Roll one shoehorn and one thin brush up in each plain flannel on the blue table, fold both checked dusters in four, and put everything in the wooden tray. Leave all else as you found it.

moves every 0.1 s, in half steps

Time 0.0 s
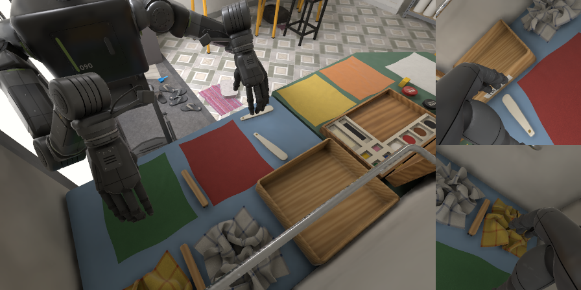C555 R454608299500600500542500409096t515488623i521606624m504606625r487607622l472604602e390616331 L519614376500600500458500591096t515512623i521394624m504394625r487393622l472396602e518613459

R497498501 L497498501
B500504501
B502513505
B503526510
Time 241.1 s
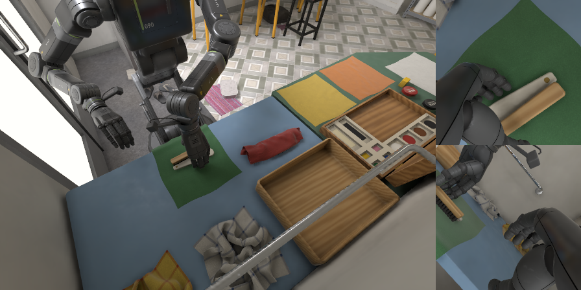C555 R418645358532579447565441452059t515510624i521583626m504584625r487584622l473584611e323624440 L472656353482592536458460581074t515498624i521408626m504409625r487408621l473411609e504594427

R509506511499500497500t500505500i500495500m500495500r500495500 L506454502494500498500t500488500m500512500r500512500
R511508517497500497500t500504500i500496500m500496500r500496500l500498499 L508450507491500497500t500490500i500510500m500506500r500506500
R512510519497500497500t500503500i500498500m500499500l500499500 L509454516486502493500t500496500i500505500m500505500r500505500l499499499
R514510522497500497500t500501500i500498500m500498500 L512460525480504491500t500497500i500505500l499500499
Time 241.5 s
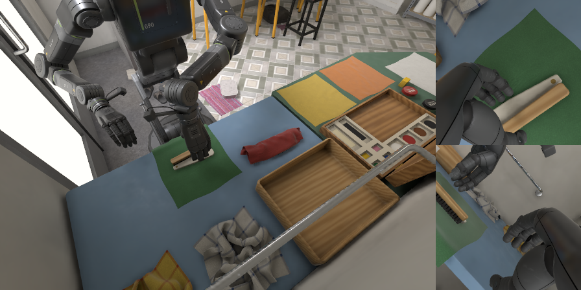C555 R419647360533577446564439453048t516515624i521578626m504578625r488578622l473580609e325627444 L474647353485594530457467584050t515485624i521420626m504420625r487420621l473420610e511591429

R514508520497502497500t500502500i500497500 L516468535476508490500t500499500i500501500m500501500e567484525
R512508519497502497500t500508499i500495499m500497499 L517472542473510486500t500494500i500504500m500502500l500501500
R512508519496500499500t499501500i500500499m500499500 L517474548469510485500t500499500i500501500m500501500
R512510519496500499500i500502500 L515480554469510485500t500494500i500504500m500503500
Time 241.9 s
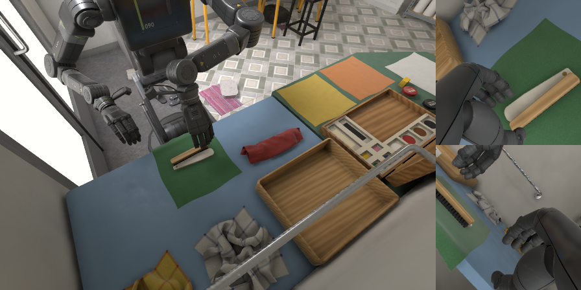C555 R422649364534575444562437454040t515520624i521574625m504576625r488578622l473579609e329631450 L477642361496599511460488591044t515482624i521424625m504423625r487422621l472421609e526588435

R512510519497502497500 L513486555469510485500t500502500i500499500m500501500
R512510519497502497500t500498500 L508490556469510485500i500499500
R512510519497500497500 L505496553472510484500m500499500
R513512517497500497500 L501500551474508485500
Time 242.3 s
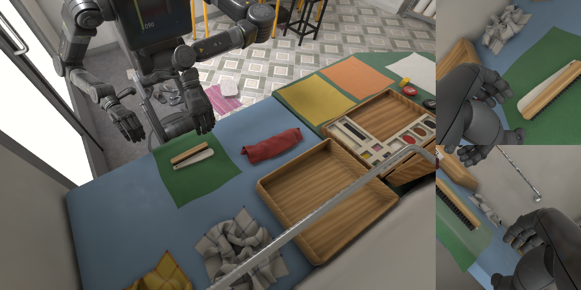C555 R424651368536573442561434455045t515517624i521577626m504577625r488578622l473579609e333634457 L480639371507599488467514593045t515483624i521423625m504424625r487422621l472421609e535589443

R513512517497502497500 L498506550474506485500e518510517
R513510517497502497500 L497510552474506485500e509510511
R512508519497500497500 L496514556474506483500e504516508
R512510519497500497500 L491518556474504483500e495526502
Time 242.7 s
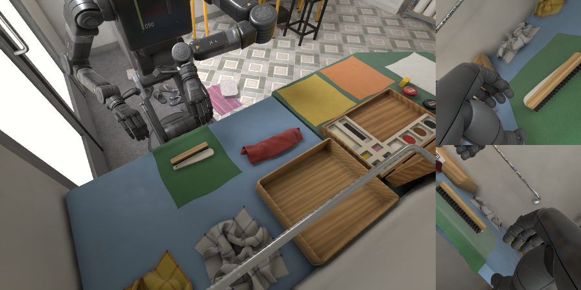C555 R426653371537571440559432456045t515517624i521577626m504577625r488578622l473579609e337636463 L479641380516594471473532591046t515483624i521423625m504423625r487422621l472421609e538591446

R513510517497500497500 L489524557474504483500e488532498
R513510517496502499500 L486526561475504481500e479538495
R513510517496502499500 L484530558475504481500e475548498
R511510517497500497500 L484530554478502484500e473562505
